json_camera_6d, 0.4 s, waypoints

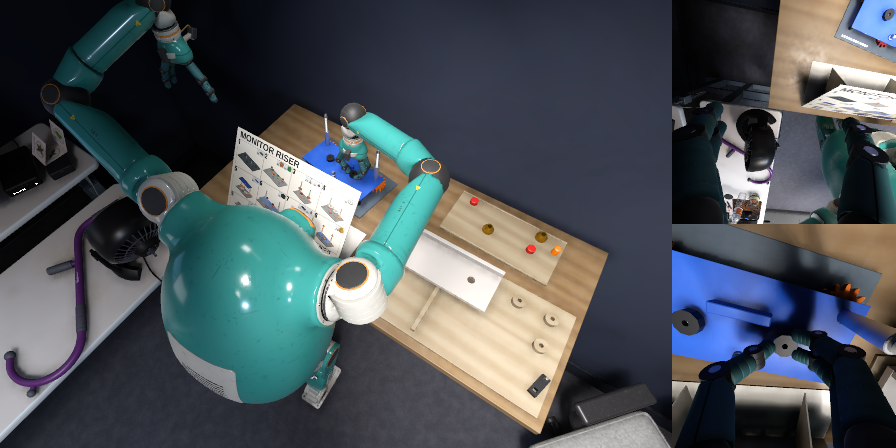R 55 -168 1247, 3 53 84, 89 37 -27, 17, tips 0 -18 144, 12 16 146, -12 15 146. L -387 -360 1024, 3 54 84, 88 39 -29, 126, tips 0 75 145, 12 -74 147, -12 -74 147. Base. Camera 1876, -3 -54 -84
{"right": {"position": [0.055, -0.168, 1.247], "rotation": [0.459, -0.759, 0.462, 0.888, 0.372, -0.271], "gripper": 0.017, "thumb": [0.000, -0.018, 0.144], "index": [0.012, 0.016, 0.146], "middle": [-0.012, 0.015, 0.146]}, "left": {"position": [-0.387, -0.360, 1.024], "rotation": [0.483, -0.743, 0.464, 0.875, 0.391, -0.286], "gripper": 0.126, "thumb": [0.000, 0.075, 0.145], "index": [0.012, -0.074, 0.147], "middle": [-0.012, -0.074, 0.147]}, "base": [0.000, 0.000, 0.000]}

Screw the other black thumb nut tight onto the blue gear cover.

{"right": {"position": [0.056, -0.169, 1.247], "rotation": [0.830, -0.487, 0.271, 0.556, 0.690, -0.463], "gripper": 0.002, "thumb": [0.000, -0.003, 0.138], "index": [0.012, 0.004, 0.142], "middle": [-0.012, 0.004, 0.142]}, "left": {"position": [-0.386, -0.360, 1.025], "rotation": [0.483, -0.742, 0.464, 0.875, 0.391, -0.286], "gripper": 0.126, "thumb": [0.000, 0.075, 0.145], "index": [0.012, -0.074, 0.147], "middle": [-0.012, -0.074, 0.147]}, "base": [0.000, 0.000, 0.000]}
